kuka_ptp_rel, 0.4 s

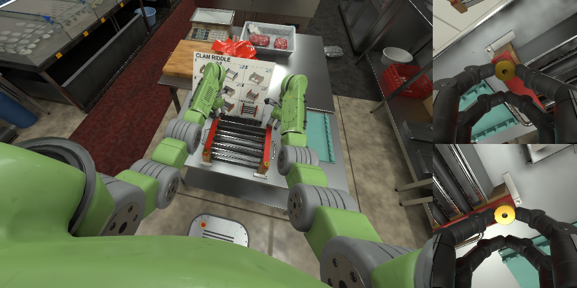R joints -4 42 7 55 133 130 161, 654 -164 122, 0 0 -100, 91 -41 1, 18, tips 18 -17 146, 18 17 147, -18 6 142, -18 -6 142. L joints -5 33 34 31 139 121 -161, 650 151 123, 0 0 -100, -57 -82 0, 19, tips 19 17 146, 18 -18 146, -18 -5 143, -18 6 143. Torso joints 767. Base. Head 13 60. Camera 102 15 789, 49 11 -87, 23 -97 0

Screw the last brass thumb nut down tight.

R: PTP_REL {A1 0.17, A2 1.22, A3 0.11, A4 -2.35, A5 1.10, A6 -1.64, A7 -11.99}
R: GRIP(20.7)
R: SET_thumb({thumb_x 0.1, thumb_y -14.7, thumb_z 5.8})
R: SET_index({index_x 1.0, index_y 22.0, index_z 9.0})
R: SET_middle({middle_x 0.0, middle_y 8.9, middle_z 3.9})
R: SET_ring({ring_x 0.0, ring_y -8.4, ring_z 3.8})
L: PTP_REL {A1 -0.43, A2 0.24, A3 -1.39, A4 1.74, A5 -0.75, A6 1.18, A7 12.84}
L: GRIP(20.4)
L: SET_thumb({thumb_x 0.3, thumb_y 15.2, thumb_z 6.0})
L: SET_index({index_x 0.0, index_y -22.0, index_z 9.0})
L: SET_middle({middle_x 0.0, middle_y -10.3, middle_z 4.4})
L: SET_ring({ring_x 0.0, ring_y 10.2, ring_z 4.2})
